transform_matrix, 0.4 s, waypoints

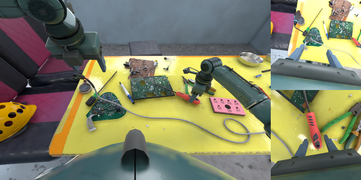R 524 -311 643, 1 2 -100, 86 -50 0, 55. L 419 143 920, 35 0 -94, -1 -100 0, 76. Base. Head 0 48. Camera 108 0 1159, 67 0 -74, 0 -100 0
right matrix: 0.502 0.865 0.015 0.524 0.865 -0.502 0.015 -0.311 0.021 0.005 -1.000 0.643; gripper: 0.055
left matrix: 0.937 -0.006 0.349 0.419 -0.007 -1.000 0.002 0.143 0.349 -0.004 -0.937 0.920; gripper: 0.076
base: 0.000 0.000 0.000
head: -0.002 0.839

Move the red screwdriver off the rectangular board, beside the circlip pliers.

right matrix: 0.502 0.865 0.017 0.523 0.865 -0.502 0.015 -0.311 0.021 0.007 -1.000 0.626
head: -0.004 0.838
